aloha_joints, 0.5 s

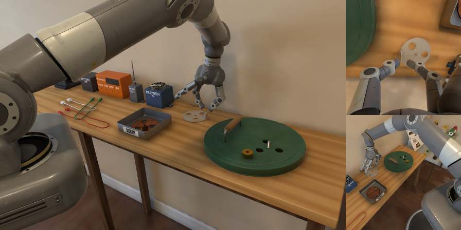R joints -4 67 39 62 -51 74 -102, 691 314 939, -8 13 -99, -49 86 15, 16, tips 0 -20 176, 30 124 157, 0 19 178, -30 124 157. Torso joints 850. Camera 146 -482 1379, 39 81 -44, 88 -47 -8
[-0.072, 1.164, 0.681, 1.081, -0.895, 1.283, -1.784, 0.10, 0.000, -0.020, 0.176, 0.030, 0.124, 0.157, 0.000, 0.019, 0.178, -0.030, 0.124, 0.157, 0.850]

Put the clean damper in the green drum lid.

[-0.068, 1.197, 0.671, 1.100, -0.892, 1.222, -1.759, 0.10, 0.000, -0.020, 0.176, 0.030, 0.124, 0.157, 0.000, 0.019, 0.178, -0.030, 0.124, 0.158, 0.850]
